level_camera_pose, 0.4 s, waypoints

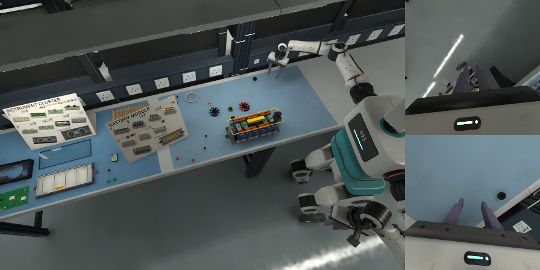R 477 1157 1129, 0 100 -1, -81 1 58, 54. L 492 940 99, 0 100 0, -89 0 46, 22. Base. Camera 2004, -3 87 48, 100 3 0
R619789532500600499419501558054 L623735275500600500411500546022 B500500500

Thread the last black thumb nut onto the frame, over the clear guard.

R620798546500600500403500526054
